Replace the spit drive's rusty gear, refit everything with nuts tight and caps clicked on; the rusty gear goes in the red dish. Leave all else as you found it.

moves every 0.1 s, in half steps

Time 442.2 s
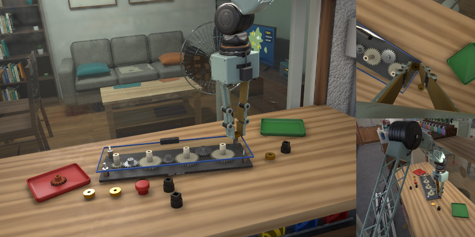C522 R539606490500600500590500544028e609452426

R499500502500530500500
R499500502500548500500
R499500502500570500500
R499500502500582500500
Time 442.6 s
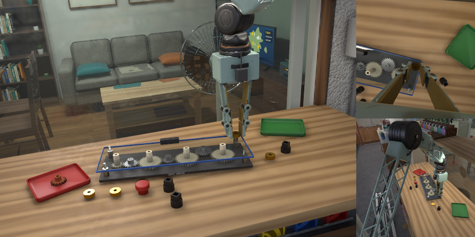C522 R539606490500600500599500510028e609452427

R499500502500582500500
R498500499500562500500
R498500499500540500500
R498500499500530500500
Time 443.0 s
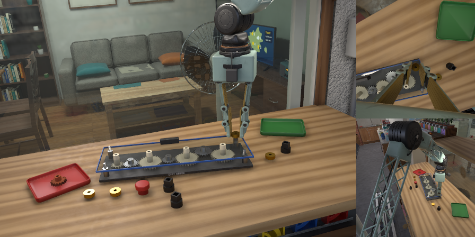C522 R539606490500600500594500465026e609452427

R500500500500492500500
hold
hold
hold
hold
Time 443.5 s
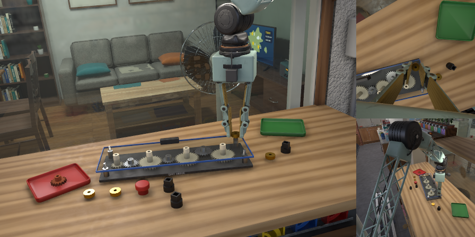C522 R539606490500600500594500467026e609452427

R500500500500532500500
R500500500500568500500
R500500500500586500500
R500500500500588500500
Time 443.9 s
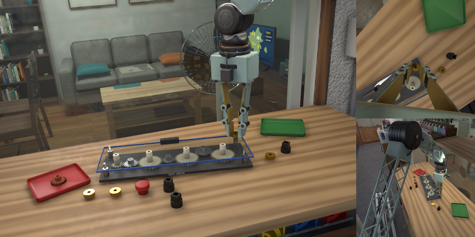C522 R539606490500600500576500435027e609452427

R500500500500590500500
R500500500500586500515
R500500500500556500500
R499500502500522500500
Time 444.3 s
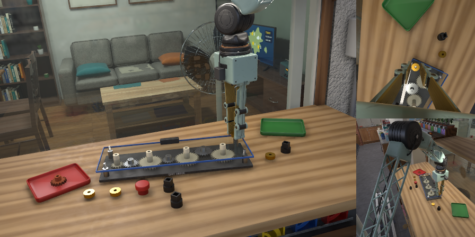C522 R539606490500600500532500405038e609452427

hold
R500500500
hold
hold
hold
